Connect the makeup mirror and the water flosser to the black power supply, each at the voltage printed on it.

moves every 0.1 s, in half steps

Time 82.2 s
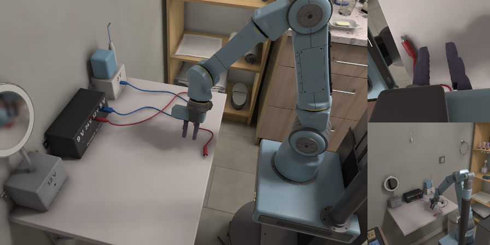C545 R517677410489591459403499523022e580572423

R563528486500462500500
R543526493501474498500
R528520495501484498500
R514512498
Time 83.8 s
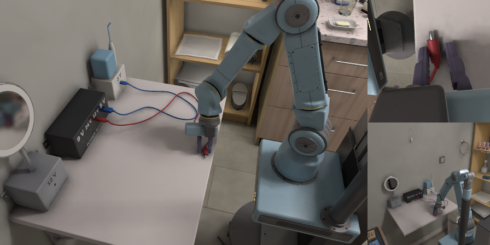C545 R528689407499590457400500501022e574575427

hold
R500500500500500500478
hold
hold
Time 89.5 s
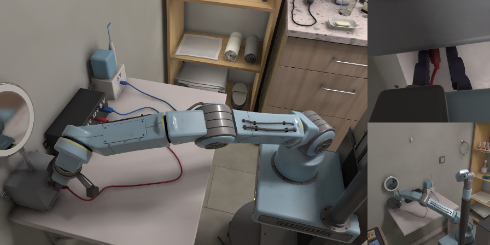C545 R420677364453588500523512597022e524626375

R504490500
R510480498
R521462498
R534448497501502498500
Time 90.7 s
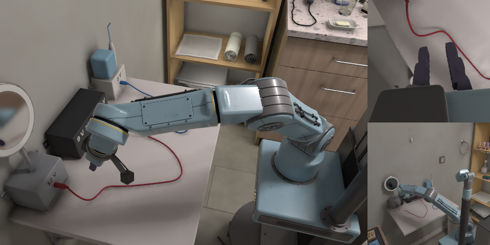C545 R450653366462591516542501591022e550600366

R512494499
hold
R500500500500502500500
hold
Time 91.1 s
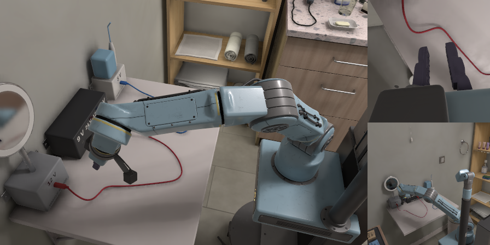C545 R451652366463591518543500590022e551600365

R500500500500500500500
hold
hold
hold
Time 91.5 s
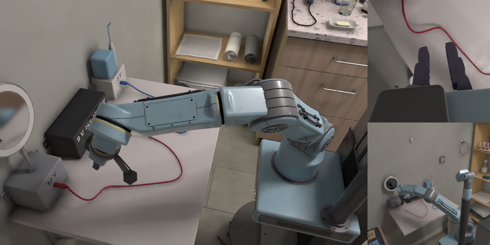C545 R451652366463591518543500590022e551600365

hold
hold
hold
hold
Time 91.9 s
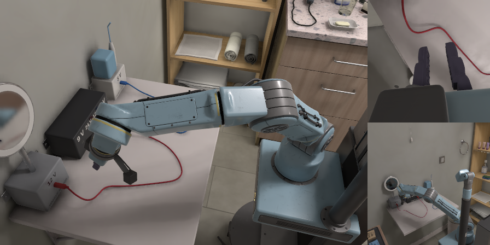C545 R451652366463591518543500590022e551600365

done
